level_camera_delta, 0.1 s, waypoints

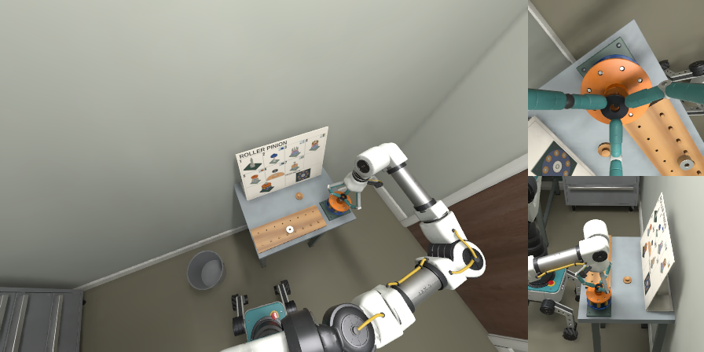R 346 823 372, 0 100 -1, -68 -1 -73, 24, tips 0 -18 166, 16 9 167, -16 9 167. Base. Camera 1724, 0 86 52, 100 1 0

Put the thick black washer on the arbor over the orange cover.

R498505497500498500486t500504498i495498498m504498498 B500500500
